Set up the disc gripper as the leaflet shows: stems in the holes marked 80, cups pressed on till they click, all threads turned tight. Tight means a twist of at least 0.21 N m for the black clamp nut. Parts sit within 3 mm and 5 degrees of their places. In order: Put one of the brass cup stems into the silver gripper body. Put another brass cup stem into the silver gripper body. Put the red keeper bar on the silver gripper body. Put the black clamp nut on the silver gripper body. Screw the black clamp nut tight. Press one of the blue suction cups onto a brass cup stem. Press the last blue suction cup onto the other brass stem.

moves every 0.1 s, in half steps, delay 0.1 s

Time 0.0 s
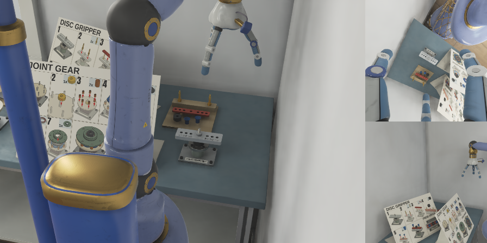C534 R531620499501600500402501517142t500418647i571541647m429541647e481573438

hold
R500494500
R500480500e500482500
R500464500e500464500
R500454500e500456500
R500452500e501458502
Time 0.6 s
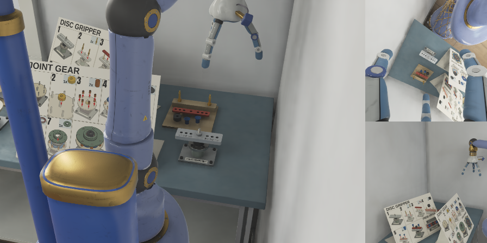C534 R531614500501600500402501517142t500418647i571541647m429541647e481569438

R500456500e500458500
R500468500e499458498
R500484500e499472498
hold
hold
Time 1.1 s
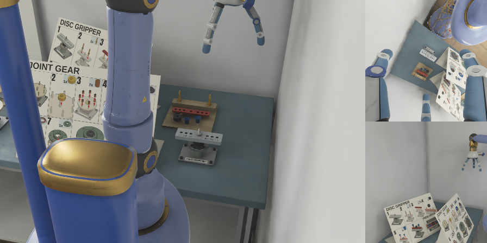C534 R531606499500600500402501517142t500418647i571541647m429541647e481559438

hold
B505505498
B515513495
B524522492
B531528490
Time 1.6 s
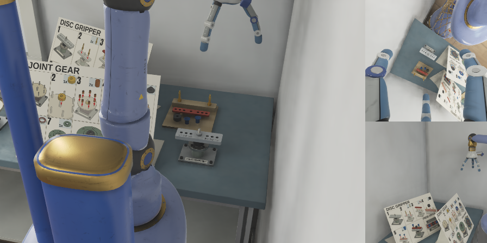C534 R529606503500600500402500518142t500418647i571541647m429541647e479559441

B535531488
B535531488
B532528490
B524521493
B513512496
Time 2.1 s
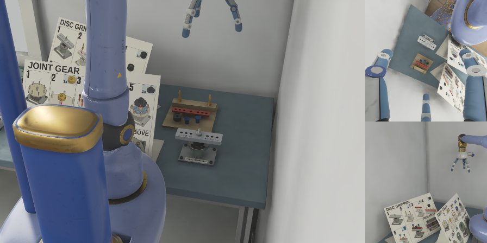C534 R519606522501600500403501522142t500418647i571541647m429541647e467559461

hold
hold
hold
hold
hold
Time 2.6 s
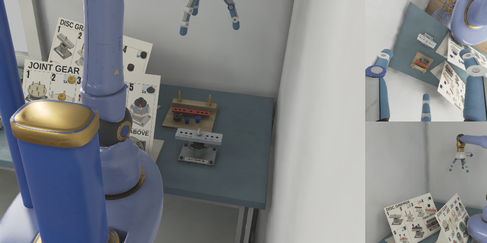C534 R519606524501600500403501523142t500418647i571541647m429541647e465559465

hold
hold
hold
R498514513t500505500i495497500m505497500
R495530528500502500500t500511500i491495500m509495500
R491548546500504500500t500511500i490494500m510494500
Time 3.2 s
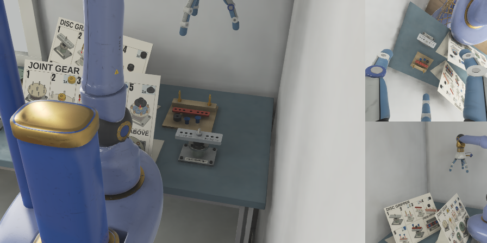C534 R518607525501600500403501523142t500419647i569540647m431540647e466559465

R486562558500506500500t500509499i491495499m509495499
R484572568500506500500t500507500i491495500m509495500
R486578571502506499500t500505500i490494500m510495500
R484580572503506501500t500506500i490494500m510494500
R484578572503506501500t500507500i490494500m510494500
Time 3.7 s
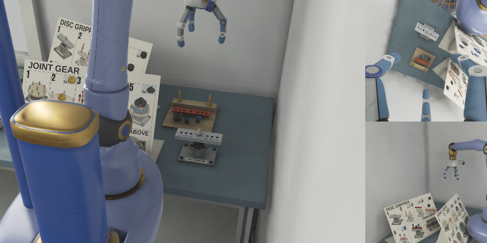C534 R515624541501600499404501528110t500435647i554531647m446531647e470560474

R484578572502506499500t500508500i490494500m510494500
R483578573502506499500t500508500i490494500m510494500
R484578572502506499500t500508500i490494500m510494500
R484578572502506499500t500508500i489494500m510494500
R484580572503506501500t500509500i489494500m511494500
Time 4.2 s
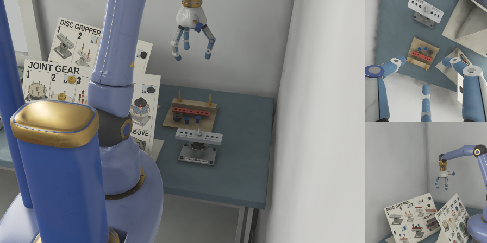C534 R511646561500600499406501533079t500446647i539522647m461522647e476566490

R484580572503506501500t500511500i489494500m511494500
R487580568502506499500t500512500i489494500m511494500
R486582567502506499500t500512500i489494500m511494500
R488582561502506499500t500512500i493496500m509494500
R489578551t500512500i495497500m505497500
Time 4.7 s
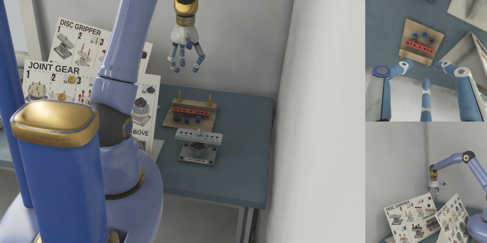C534 R507668580500600499408500538044t500463647i522513647m477513647e481577510

R493566538503504501500t500513500i497498500m503498500
R495554525t500504499i494496498m506497498
R498536513502502499500t500513494i481489490m519489490
R498522505t500504500i499500500m500500499
Rt500509498i492496496m507496496
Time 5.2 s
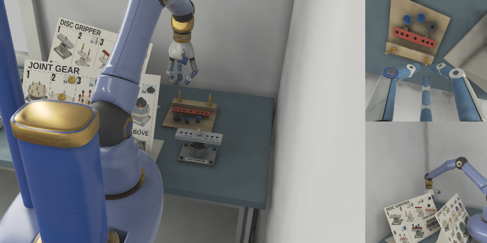C534 R505685590500600499409500541015t500479645i511507644m489507644e483587520

R500502500t500495503i509505504m491505504
Rt500497502
hold
hold
hold
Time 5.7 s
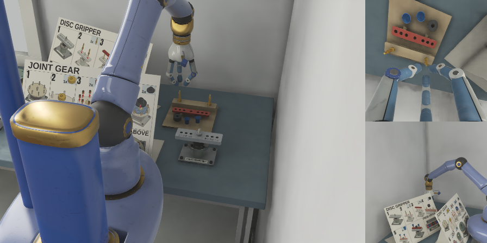C534 R505686590500600500409500541020t500480647i515509646m485508646e483588521

hold
R500516504
R499534507
R498544505
R499546503
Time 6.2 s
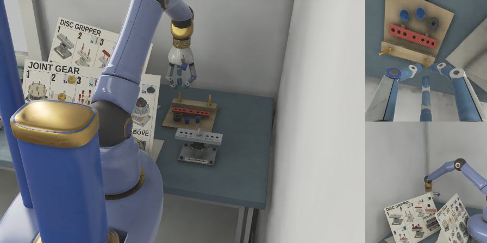C534 R505691591500600499409500541022t500480647i516509646m484509646e483590522

R500542500
R500538500
R500526500
R500516500
hold
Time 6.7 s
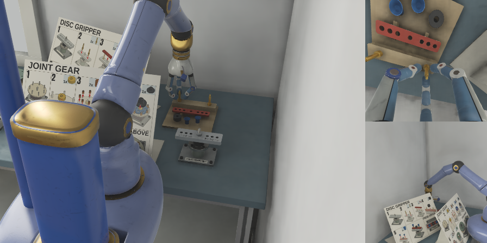C534 R505701591500600499409500541022t500480647i516509646m484509646e485595526

hold
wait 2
Rt500504500i498499501m502499501
Rt500506500i496498501m503498501
Rt500506500i496498500m504498500
Rt500506500i494497500m505497500
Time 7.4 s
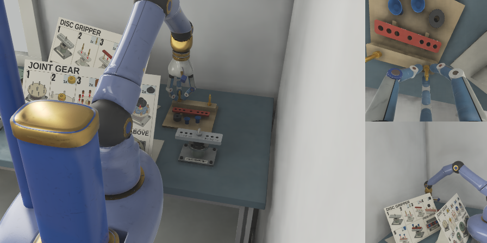C534 R505701591500600500409500541018t500484647i515509647m485508647e485595526

Rt500506500i495497500m505497500
Rt500506500i495497500m505497500
Rt500506499i494496499m505497499
Rt500503498i496497497m504498498
Rt500508495i490494493m510495494
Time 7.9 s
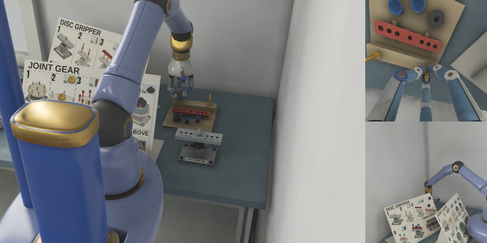C534 R505701591500600500409500541005t500491648i509506648m490505648e485595526

Rt500512493i484491489m516491490
Rt500514492i482490488m517490488
Ri483490489m516490489
Rt500511494i485491491m514492491
Rt500509495i488493492m511494493
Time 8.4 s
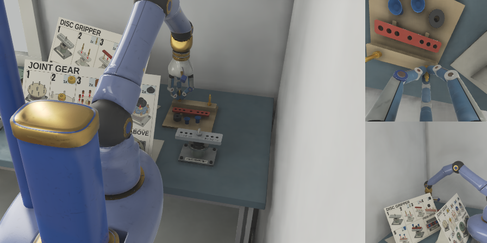C534 R505701591500600500409500541002t500492646i508505647m492505646e485595526

hold
R499498498i488493493
R500488500
R500474500
R501462497500502500500
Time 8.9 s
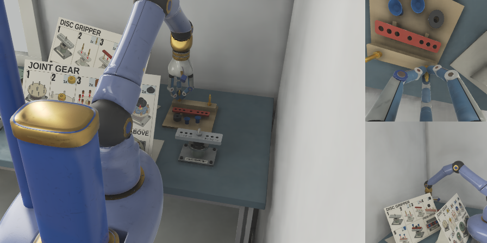C534 R505700591500600500409500541003t500492646i509505647m491505646e485594526

R502454495500504500500
R508440482500506500500
R513430461500508500500
R520436439500510500500i487492492m512492492
R525448420498510501500t500511494i485491491m514491491
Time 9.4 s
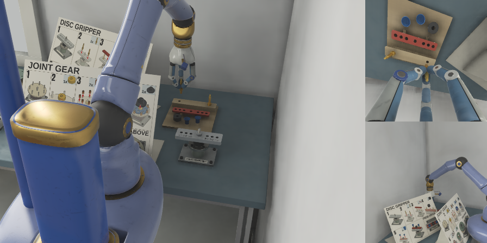C534 R506686587500600501411500545003t500492646i509505647m492505646e483585518

R529464411498510501500t500512493i484490489m515491490
R533478405498512501500t500513493i483490489m516491489
R534488402498512501500
R533494401498510501500
R533498401498510501500
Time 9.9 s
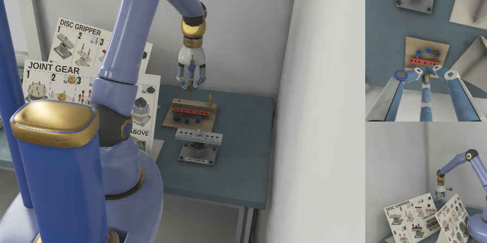C534 R514677563500600501416499554002t500492646i508505647m492505646e483572501

R533500401497512499500
R533502401497512499500
R534502402498510501500
R531504410498510501500
R527506420497510499500
